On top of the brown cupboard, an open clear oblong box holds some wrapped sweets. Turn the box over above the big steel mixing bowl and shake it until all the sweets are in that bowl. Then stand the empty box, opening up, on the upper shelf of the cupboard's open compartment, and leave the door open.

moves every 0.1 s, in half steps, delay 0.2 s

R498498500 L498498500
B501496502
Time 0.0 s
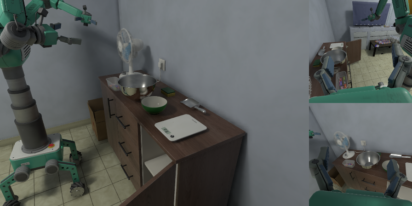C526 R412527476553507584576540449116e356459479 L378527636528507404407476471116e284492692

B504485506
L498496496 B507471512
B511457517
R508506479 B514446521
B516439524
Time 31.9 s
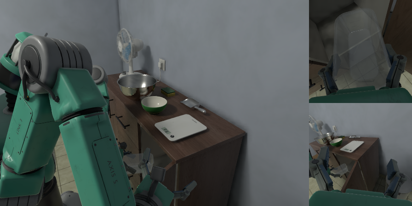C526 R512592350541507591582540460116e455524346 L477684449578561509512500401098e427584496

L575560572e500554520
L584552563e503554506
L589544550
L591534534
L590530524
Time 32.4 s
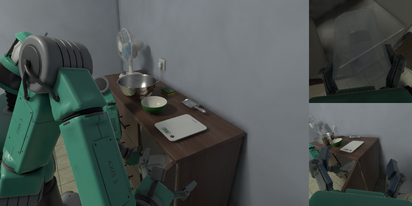C526 R512592350541507591582540460116e455524346 L495702468578562510512500401098e427599504

L587526517
L581526513
L574522508
L566520507
L550514505
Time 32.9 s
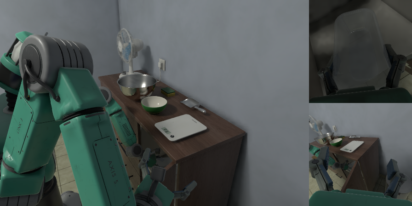C526 R512592350541507591582540460116e455524346 L518712475578562510512500401098e429613498

L536510504
L524504499
L514502500
L506498501
hold
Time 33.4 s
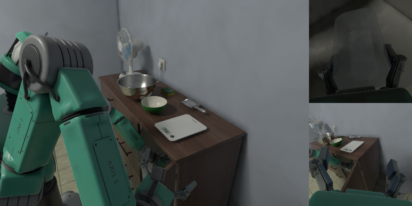C526 R512592350541507591582540460116e455524346 L530718476578562510512500401098e430624489

hold
hold
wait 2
L500496500500498500500
hold
hold
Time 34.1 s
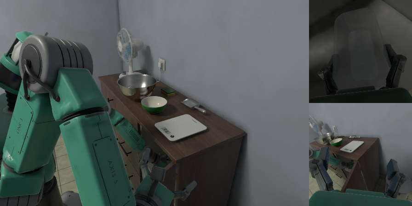C526 R512592350541507591582540460116e455524346 L531718476578562510512500401098e430625488

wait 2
L498500500
L498504500
L496508500
L498508502
L496508500
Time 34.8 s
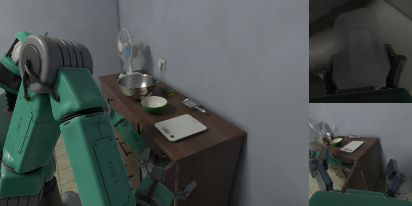C526 R512592350541507591582540460116e455524346 L531719476578562510513500401098e430626487

L496508500
L496510502
L498496500
hold
hold
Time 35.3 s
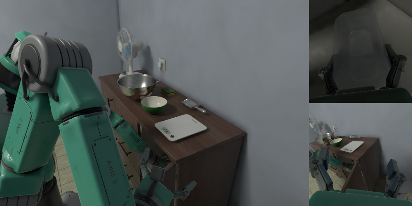C526 R512592350541507591582540460116e455524346 L531720476578562510513499401098e429629487

hold
hold
hold
L498496500500500498513
hold
hold
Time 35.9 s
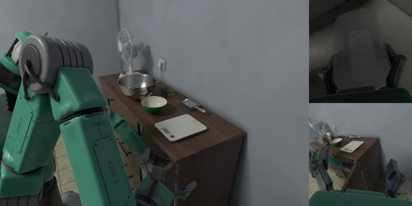C526 R512592350541507591582540460116e455524346 L531720476578562510513500401097e429628487

L498496502500500500500
hold
hold
L494494499
L486488498
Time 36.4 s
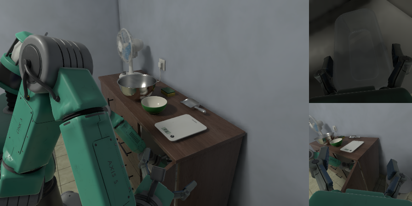C526 R512592350541507591582540460116e455524346 L531720476578562510513500401116e429628487

L474478499
L456466495
L440458494
L427456490
L417462489
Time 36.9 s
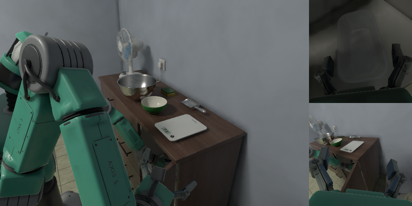C526 R512592350541507591582540460116e455524346 L527717475578561510513500401116e430622492

L409468486e490448539
L405474486e491456531
L403476486e491464529
L403478487e487468527
L407476488e489476523
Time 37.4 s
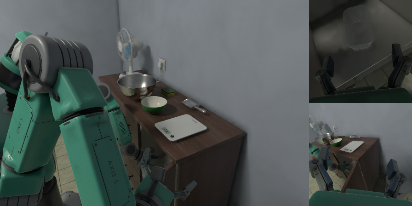C526 R512592350541507591582540460116e455524346 L506708472578561510513500401116e428607504

L415480489e490480521
L436484493e495486510
L458492495e498492504
L482494498e498498504
Le500500500
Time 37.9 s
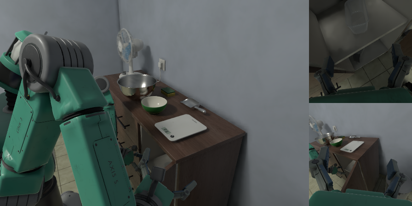C526 R512592350541507591582540460116e456524346 L484703469578561510513500401116e425600510

L498498500
hold
hold
hold
hold
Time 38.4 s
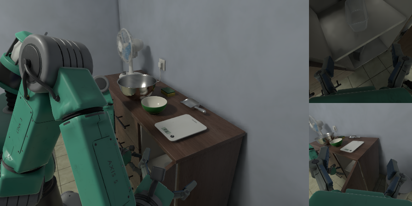C526 R512592350541507591582540460116e456524346 L482703469578562510513500401116e425600510

hold
hold
hold
hold
hold
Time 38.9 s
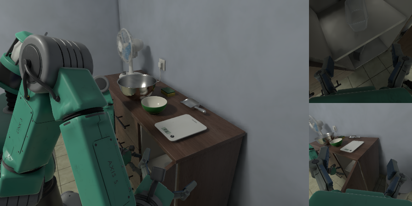C526 R512592350541507591582540460116e456524346 L482703469578562510513500401116e425600510

hold
hold
hold
hold
hold
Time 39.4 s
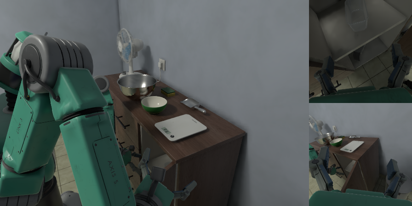C526 R512592350541507591582540460116e456524346 L482703469578562510513500401116e425600510

done
